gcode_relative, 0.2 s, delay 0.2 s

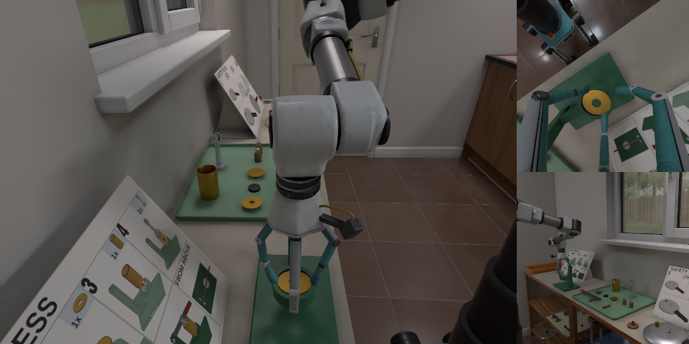R 491 84 88, 0 -1 -100, 92 39 0, 60, tips 0 -37 199, 30 17 199, -30 22 200. Base. Camera 535 448 525, 2 -87 -50, -100 0 -4

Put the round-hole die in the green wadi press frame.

G91 G1 X0.0 Y0.0 Z0.0 A0.0 B0.0 C0.0 S45.0
